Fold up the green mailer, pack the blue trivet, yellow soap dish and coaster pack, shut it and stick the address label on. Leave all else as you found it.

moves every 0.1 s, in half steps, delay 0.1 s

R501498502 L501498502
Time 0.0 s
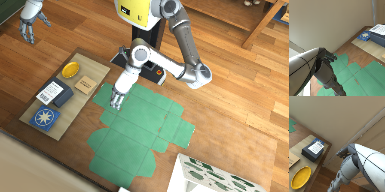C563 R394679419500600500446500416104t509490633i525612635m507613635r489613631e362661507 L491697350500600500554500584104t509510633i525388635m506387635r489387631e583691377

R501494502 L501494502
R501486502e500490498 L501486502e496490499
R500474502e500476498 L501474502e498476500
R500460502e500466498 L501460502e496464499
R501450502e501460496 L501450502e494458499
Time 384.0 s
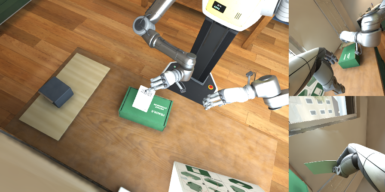C563 R522698358410533471484414452000t517543634i519554635m507549567r489547560e518695457 L599700345466594494593534517081t511498634i525401635m506400635r489400632e710613345

R498508501499498498500t505514495 L485500503499502496500r500502500
R490530498499496487500t505514495i502487495 L447500500497510485500t500495500i500502500m500502500
R484548496500494484500t505514495 L414502498496516474500t500499500i500501500m500501500r500500499
R488550499499496487500t505514495i501486495 L398504496495518470500t501497500i500504500m500504500r500502500
R496542507497498495500t505513495 L400502497495518470500t500497500i500502500m500501500r500505500
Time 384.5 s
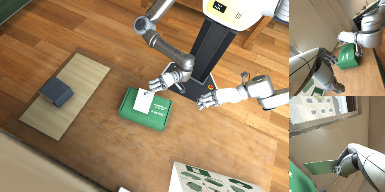C563 R520705357414540468479415452000t518544634i520555636m507549567r489547560e519698460 L587701344478597496597522508078t511496634i525402635m506401635r489401631e686604340

R506532518496498501500t505513495 L404500497494518472500t500499500i500501500r500501500
R511526523493498502500t505514494i502487495 L406500498492520471500t500497500i500502500m500503500r500503500
R508528525491500502500t505515495i502488496 L403504499492520471500t501496500i500505500m500505500r500504500
R505532522491500502500t505515495e510512511 L402504499494518472500m500505500r500505500e367508523
R504534517491500504500t505515495i502489496 L400504497494518472500t501496500i500505500m500505500r500505500
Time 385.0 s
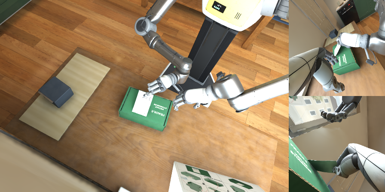C563 R521714361414538465479412457000t517543634i518554635m507549567r489547560e521702464 L562703343504600493599495490068t512491634i525407635m506406635r489407631e649598344

R503528513493500504500t505514495 L404506497494518474500t501496500i500505500m500505500r500504500
R504514509496500501500t505514494i502487495 L406508506495516478500t500499500i500501500m500501500
Rt505514495 L408512515495512485500t500495500i500502500m500501500
R503498503t505514495 L411518526496506491500t500499500m500502500
Rt505514495 L425520529t500498500i500502500m500501500
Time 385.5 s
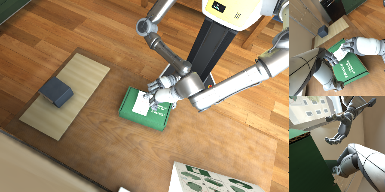C563 R522719363414535464480410461000t517544634i518555635m507549567r489547560e523704466 L540705343522597489594476477061t512488634i525411635m506410635r489412631e625605352

R502498500t505514495 L461510517i500501500
Rt505514495 L493502504m500501500
Rt505514495
Rt505514495
Rt505514495
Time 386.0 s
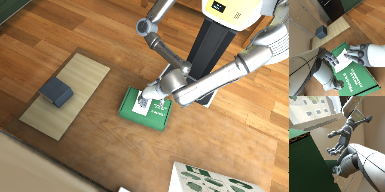C563 R522719363414535464480410461000t517544634i518555635m507549567r489547560e523704466 L530708346524596487594474477057t513486634i525413635m506412635r489412631e615611358

Rt505514495
Rt505514495 L502500499
Rt505514495 L504500499
Rt505514495
Rt505514495
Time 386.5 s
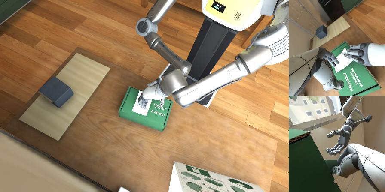C563 R522719363414535464480410461000t517544634i518555635m507549567r489547560e523704466 L530708346524596487594474477057t513486634i525413635m506412635r489412631e615611357

Rt505514495
Rt505514495
Rt505514495 L488518507
Rt505514495 L472542516
Rt505514495 L474552514
Rt505514495 L490548508
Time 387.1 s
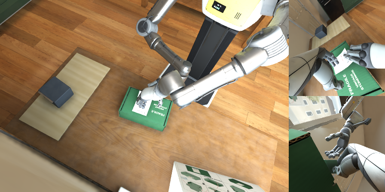C563 R522719363414535464480410461000t517544634i518555635m507549567r489547560e523704466 L526714348524596488594474477057t513486634i525413635m506412635r489412631e611619360

Rt505514495 L501542502
Rt505514495 L505540503
Rt505514495 L504528501
Rt505515494 L508522502i501496501
Rt505515495i502488496 Li501495501
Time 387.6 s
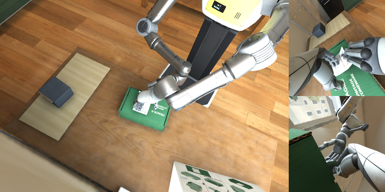C563 R522720363414535464480410460000t517542634i518554635m507549567r489547560e523704466 L524721348522597488594476477054t513486634i524418634m506413635r489412631e610624360

Rt505515495 Li501494501
Rt505513495i502491496 Li501492501
Rt502506498i500497499 Li501491502
Rt500501500i499502501 Li501490502
Ri499503501 Li501489502
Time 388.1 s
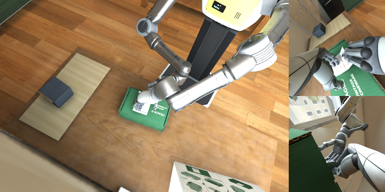C563 R522720363414535464480410460000t516538635i519551634m507549567r489547560e523704465 L524721348521597488594476477054t513486634i525417634m506413635r489412631e611625360

Rt500502499i499503501
Ri500503501 Li501488501
Rt501503498i500503500
Rt500500498i499507500m500499503r500499502 Li501487501
Rt500499498i499510500m500498507r500499505
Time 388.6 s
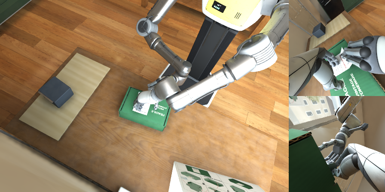C563 R522719363414535464480410461001t516534635i518555636m507549567r489547560e523704465 L524722348522597488594476477055t513486634i525416635m506413635r489412631e611625360

Rt500499498m500498508r500499507 Li501486501
Ri499506500m500499507r500499506 Li500485500
Rt500503498m500500505r500499505
Rt501505499r500498504 Li500484500
R507498512t501506499m500500502r500499503
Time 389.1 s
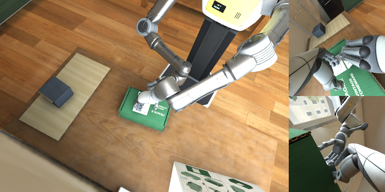C563 R522719363414535464481410461011t515529634i517565636m507547578r489544569e523704466 L525722348522597488594476477055t513486634i525415635m506413635r489412631e611625360

R510498525t501506499m500500502 Li501484500
R512496534t501508499r500500501e502514527 Li501483500
R514496536e512522536
R516494537t502508498e512522536
R515494539t502508498e503514530 Li498486500
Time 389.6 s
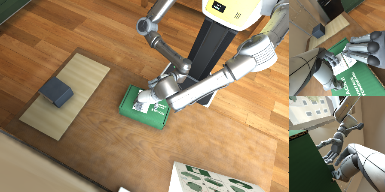C563 R523720369414535463480410461009t515530635i517565636m507547580r489544571e524707473 L524721349521597489594476476058t513486634i527411635m506413635r489412631e611625359

R515496539t502508498e498508524
R516494537t502508498 Li497489500
R514494528 Li496491500
Rt502508498 Li496492500
Li495494500
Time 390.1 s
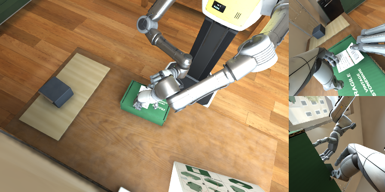C563 R526720376414535463480410461007t516533634i517565636m507547580r489544571e524709477 L524721349521597489594477476059t513486634i527408636m506413635r489412631e611625359

Li495495500
Rt501505498i500501500 Li495496500
R508498510 Li495497500
R512498519t501503498e510512519 Li495497500
R513498524t500499500i500501500e510514525 Li496498500
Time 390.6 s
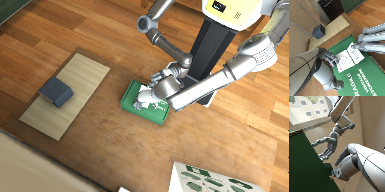C563 R526719378414535464480410461003t516537633i517566636m507547580r489544571e525710479 L524721349521597489594477476059t513486634i525408635m506413635r489412631e611625359

R509502521t499495502 Li496499501
R508504518t499496502 Li497500501
R510504519t500499501e511512521 Li497501501
R507502512e512512517 Li498501500
hold
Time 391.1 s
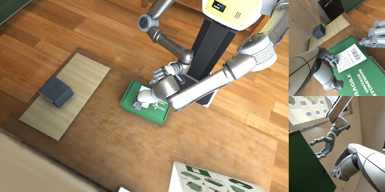C563 R529719383414535464480410461007t516534634i517566636m507547580r489544571e526712484 L524721349521597489594477476058t513486634i524410636m506413635r489412631e611625360

Li499501500
Li499502501
Li499502501
Li499503501
hold
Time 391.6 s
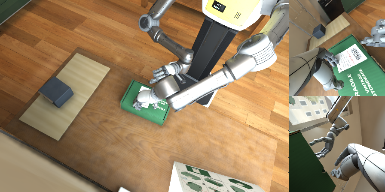C563 R529720384414535464480410461006t516534634i517566636m507547580r489544571e527713485 L524721349521597489594477476058t513486634i524410635m506413635r489412631e611625360

R502500499
Li499504500
hold
Li500504500
Li500505501
R491494504t500498500i500503500 L513510497
R462480520t499496500i499505500 L513494497
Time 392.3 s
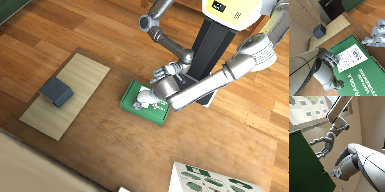C563 R529720383414535464480410461006t516534634i517566636m507547580r489544571e527713485 L524721349521597489595477477058t513486634i525411635m506413635r489412631e611625360

R435468532502498500500t500498500i500502500 L515484508i499506500
R422462535502494499500t499496500i499504500e431452549 L517482539497504497500
R421460530505492497500t500498500i500502500e425440546 L523488565499506498500i500498499
R420458524509488498500t499495500i499505500 L527494574499506498500
R418458517509486496500t500499500i500501500 L526498572500506498500i501497500
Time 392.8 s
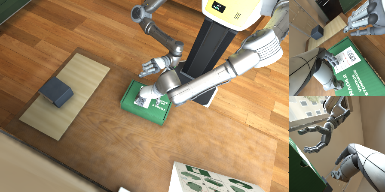C563 R511711390416537461481412457013t515530634i516571635m507547580r489544571e509700498 L528719357523596487593474475056t513486634i524415635m506413635r489412631e611614361

R417458513509484496500t500496500i500504500 L526498572500508500500
R417460513511484497500t500499500i500502500 L523504559500506500500
R418458515511486497500t499495500i500505500 L515518532
R431464514509488496500t499493500i500507500 L506524510
R466480506t499490500i500510500 L502514500
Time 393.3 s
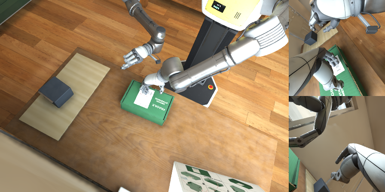C563 R488701394423544454485417446020t514525634i516577636m507547580r489544571e493677511 L533721371523596485592474471057t513486634i525413636m506413635r489412631e609610363

R491492502t498489500i499511500 L504500499
Rt498489500i500511500 L506488499
R502498500500500500500t498489500i500511500 L513480497i499498500
Rt498489500i500511500 L531482489i500499500
Rt498489500i500511500 L543496484
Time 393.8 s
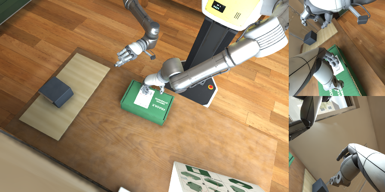C563 R485700394425545453485418445045t512509634i516594636m507547580r489544571e492675512 L534720370522596485592474471057t513486634i525412636m506413635r489412631e611607362

Rt499491500i500509500 L529514489
R504498499 L514522495
L502514500
L502500500
L504488501
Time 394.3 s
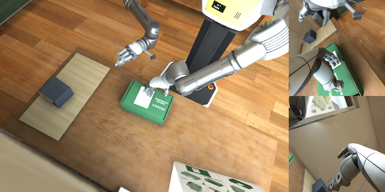C563 R486700394424545453485418445061t510498634i516605636m507547580r489544571e492675512 L538722368522596485592474471056t513486634i525414635m506413635r489412631e613608360

L500478490
L488482466
L478492445
L477498435
L481504444
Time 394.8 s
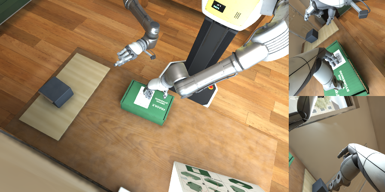C563 R486700394424545453485418445061t510498634i516605636m507547580r489544571e492675512 L535719360523596485592474470057t513486634i525412636m506413635r489412631e615612358

L491516471
L499522494
hold
L506504501
L504490501
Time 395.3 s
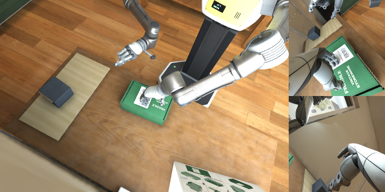C563 R486700395424545453485418445061t510498634i516605636m507547580r489544571e492675512 L533721354522596486592475471056t513486634i525414635m506413635r489412631e615617357

L495482505
L472484514
L453492524
L444496528e460546529
L453502524e470550524
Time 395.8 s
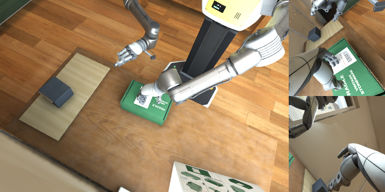C563 R486700394424545453485418445061t510498634i516605636m507547580r489544571e492675512 L525719357523596485592474470057t513486634i525412636m506413635r489412631e609620362

L477516511
L497522503
hold
L506504499i500499500
L506492499
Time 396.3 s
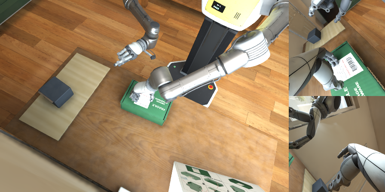C563 R486700394424545453485418445061t510498634i516605636m507547580r489544571e492675512 L520721360522596486592475471057t513486634i525413635m506413635r489412631e607625363

L510482511
L518484535
L527490558
L531496567
L527502558
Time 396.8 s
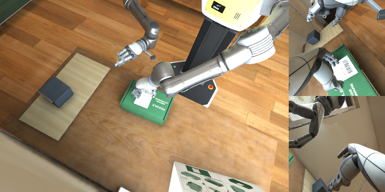C563 R486700394424545453485418445061t510498634i516605636m507547580r489544571e492675512 L523719366522596485592474471057t513486634i525412635m506413635r489412631e607617364

L515516530
L506522508
L504514501
L506490499
L509456498
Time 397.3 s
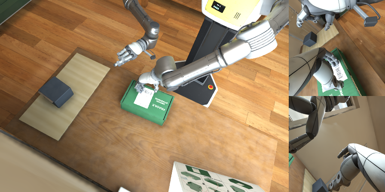C563 R486700394424545453485418445061t510498634i516605636m507547580r489544571e492675511 L526722374522596485592474471056t513486634i525413635m506413635r489412631e606614365

L519430490501500502500t500502500i500497500m500497500r500498500
L542434477501498504500t500503500r500497500
L567456463502496507500r500498500
L581470454502496507500t499505500i500496500m500496500r500496500
L584474450504496507500t500502500i500498500m500498500r500498500
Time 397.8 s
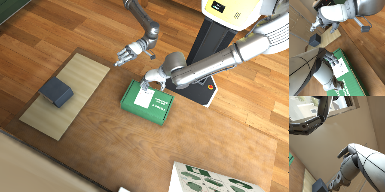C563 R486700394425545453485418445061t510498634i516605636m507547580r489544571e492675512 L534710369519597486593478472062t512488634i525410635m506410635r489409631e615602360

L584474450504494507500t499505500i500495500m500495500r500495500
L583476452504494509500t500501500i500499500m500499500r500498500
L585476453502496509500t499504500i500496500m500496500r500496500
L585476453502496507500t500502500i500498500m500498500r500499500
L586474451502494507500t499505500i500495500m500495500r500495500
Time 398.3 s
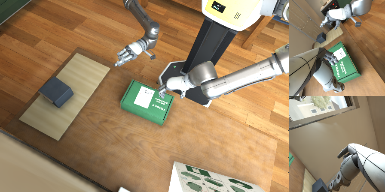C563 R486700394425545453485418445061t510498634i516605636m507547580r489544571e492675512 L557703355511599489596487476072t511493634i525405635m506405635r489404631e646595346

L572480458502496507500t499507500i500493500m500493500r500493500
L540490479t499508500i500492500m500492500r500492500
Li500495500m500495500
L500498502
hold
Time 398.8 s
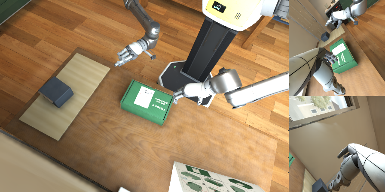C563 R486700394424545453485418445061t510498634i516605636m507547580r489544571e492675512 L569700348507599491597491477090t510502634i525396635m506396635r489396631e658596343

hold
hold
R504496501
R503496503 L504498501
hold
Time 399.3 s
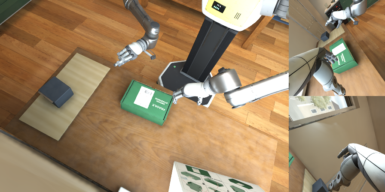C563 R486700394424545453485418445061t510498634i516605636m507547580r489544571e492675512 L569699348507599491597491478090t510502634i525396635m506396635r489395631e658595343

hold
hold
hold
hold
hold
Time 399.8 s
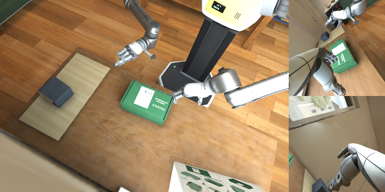C563 R486700394424545453485418445061t510498634i516605636m507547580r489544571e492675512 L569699348507599491597491478090t510502634i525396635m506396635r489395631e658595343

hold
hold
hold
hold
hold
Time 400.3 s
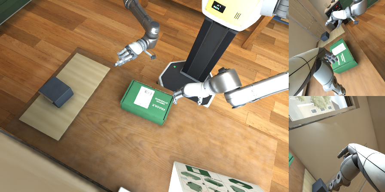C563 R486700394424545453485418445061t510498634i516605636m507547580r489544571e492675512 L569699348507599491597491478090t510502634i525396635m506396635r489395631e658595343

done
